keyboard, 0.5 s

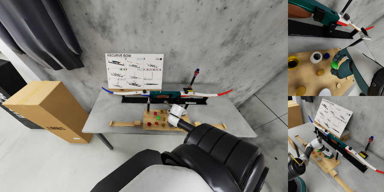R 280 714 438, 0 100 0, 74 0 68, 23, tips 15 27 124, 24 65 125, 6 66 125, -10 40 60, -21 39 54. Base. Head -34 47. Camera 756, 0 73 68, 100 0 0

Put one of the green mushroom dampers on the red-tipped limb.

> a14 r89 w35 l3 x15 thumb 0 2 -1 index 0 1 0 ring 0 1 -2 little 0 1 -2
